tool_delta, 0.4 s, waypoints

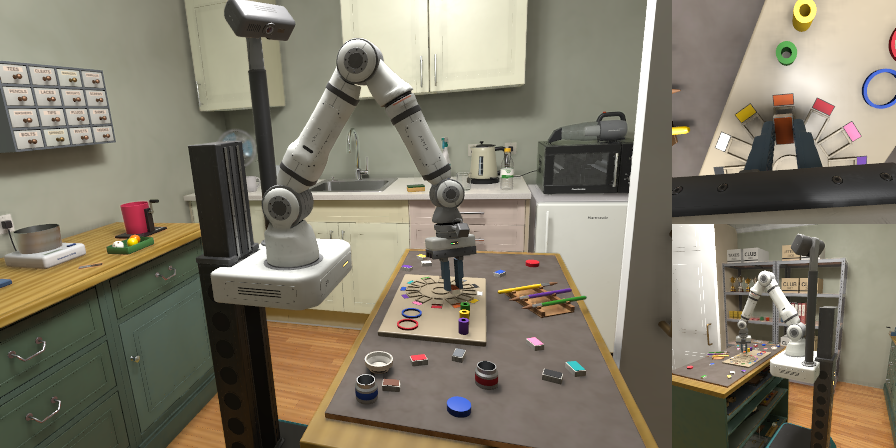R 259 417 986, 3 99 -15, -98 0 -20, 19. Base. Camera 486, -2 24 97, 100 7 0

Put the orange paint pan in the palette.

R498500507500500500497 B500500500
